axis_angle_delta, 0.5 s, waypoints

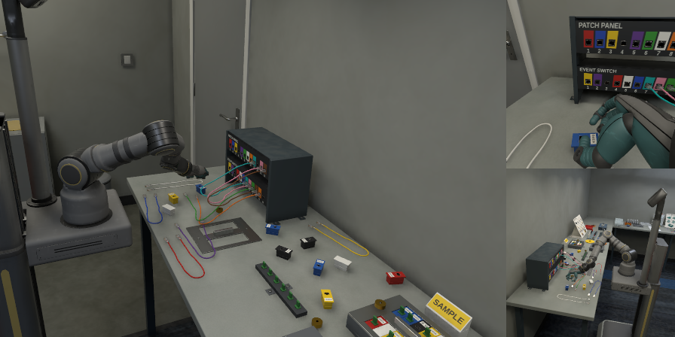R 499 237 73, 17 66 -73, 97 -25 0, 12, tips 14 22 91, 14 56 92, 5 36 62. Base. Camera -6 -1192 706, 44 82 -36, 89 -45 5

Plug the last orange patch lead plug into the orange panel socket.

position: -1.2 -4.6 -6.8; rotation: 0.66 0.66 0.35 0.1; gripper: 1.1; thumb: 0.0 0.0 0.0; index: 0.0 0.0 0.0; middle: 0.0 0.0 0.0
base: 0.0 -0.1 0.0
